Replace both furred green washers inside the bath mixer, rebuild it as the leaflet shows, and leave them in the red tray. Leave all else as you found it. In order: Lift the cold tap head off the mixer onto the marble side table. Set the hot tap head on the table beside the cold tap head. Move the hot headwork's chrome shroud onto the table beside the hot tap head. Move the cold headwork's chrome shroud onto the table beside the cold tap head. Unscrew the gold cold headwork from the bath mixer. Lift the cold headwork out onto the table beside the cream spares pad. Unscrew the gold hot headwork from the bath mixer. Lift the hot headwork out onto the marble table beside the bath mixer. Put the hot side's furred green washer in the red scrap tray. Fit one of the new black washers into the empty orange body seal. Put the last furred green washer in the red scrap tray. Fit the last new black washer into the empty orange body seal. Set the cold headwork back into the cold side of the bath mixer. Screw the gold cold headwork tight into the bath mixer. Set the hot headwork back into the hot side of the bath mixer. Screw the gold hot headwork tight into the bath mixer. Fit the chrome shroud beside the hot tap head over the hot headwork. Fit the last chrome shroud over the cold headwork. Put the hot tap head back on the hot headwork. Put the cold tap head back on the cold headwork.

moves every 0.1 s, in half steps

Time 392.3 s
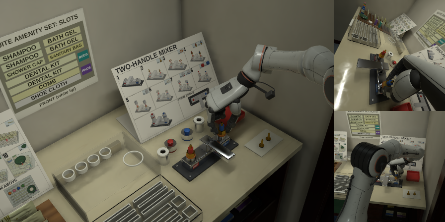C540 R535719485500600502405500468009t522545676i523587678m509564589r485561579l469559572e589619409

R502498502496418500500t500505499i500495499
R502498502496436498500t500499500i500501500l500500501
R502498500496464498500t500499500l500500501
R502498500496492498500t499498500i500501500l501500500
R502498500498522498500t500498500i500501500l501500500
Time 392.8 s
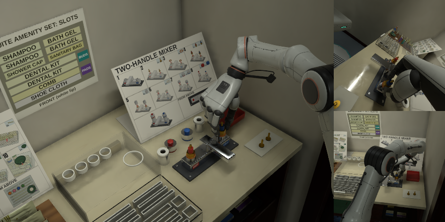C540 R535719485500600500424500435013t523543677i522590679m509564589r485562579l468559573e586626416

R502498500500550498500t500494500i500505500m500499502r500499502l501499501
R502498500500576500500t499494500i499508499m500500503r500500505l500499502
R502496500502592502500i499506499m500499509r500499506l501497507
R502496498502596502500i499502500m500499506r501495506l501499505
R502496496504594500500m500497507r501496506
